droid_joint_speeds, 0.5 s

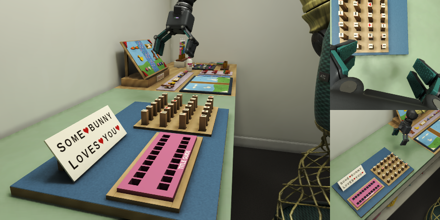R joints 152 11 25 110 -5 -30 -43, 714 -2 962, 20 37 -91, 88 -48 0, 112. Torso joints 461. Camera 685 880 1036, 6 -95 -30, -100 -6 1

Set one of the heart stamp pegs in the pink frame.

[0.00, 0.00, 0.00, 0.00, 0.00, 0.00, 0.00, 0.00, 0.000]
